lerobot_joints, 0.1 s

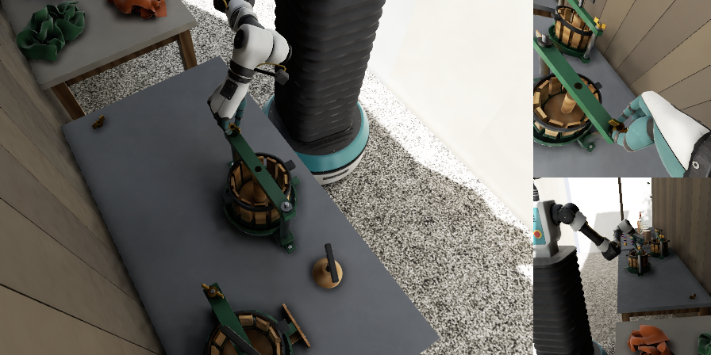R joints 13 37 96 4 -89 58, 452 -519 244, 0 -2 -100, 50 -86 2, 8, tips 15 30 125, 16 61 125, 7 44 65, -10 42 58, -21 41 53. Torso joints 459. Base. Camera 1070 -661 1104, -45 17 -87, 37 93 -1
{"j1.pos": 12.6, "j2.pos": 36.6, "j3.pos": 96.3, "j4.pos": 3.7, "j5.pos": -89.4, "j6.pos": 58.3, "grip.pos": 8, "thumb_x.pos": 15.2, "thumb_y.pos": 29.7, "thumb_z.pos": 124.5, "index_x.pos": 15.5, "index_y.pos": 61.4, "index_z.pos": 125.4, "middle_x.pos": 6.7, "middle_y.pos": 44.0, "middle_z.pos": 64.9, "ring_x.pos": -10.0, "ring_y.pos": 42.0, "ring_z.pos": 58.2, "little_x.pos": -21.4, "little_y.pos": 41.1, "little_z.pos": 52.8, "t1.pos": 458.8, "forward.pos": 0.0, "left.pos": 0.0, "turn_left.pos": 0.0}

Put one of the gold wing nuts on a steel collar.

{"j1.pos": 12.5, "j2.pos": 36.5, "j3.pos": 96.1, "j4.pos": 3.5, "j5.pos": -89.1, "j6.pos": 58.3, "grip.pos": 0, "thumb_x.pos": 15.5, "thumb_y.pos": 35.9, "thumb_z.pos": 123.1, "index_x.pos": 16.4, "index_y.pos": 55.3, "index_z.pos": 123.6, "middle_x.pos": 6.6, "middle_y.pos": 44.1, "middle_z.pos": 65.1, "ring_x.pos": -10.1, "ring_y.pos": 42.0, "ring_z.pos": 58.2, "little_x.pos": -21.6, "little_y.pos": 41.6, "little_z.pos": 52.3, "t1.pos": 458.8, "forward.pos": 0.1, "left.pos": -0.1, "turn_left.pos": 0.0}
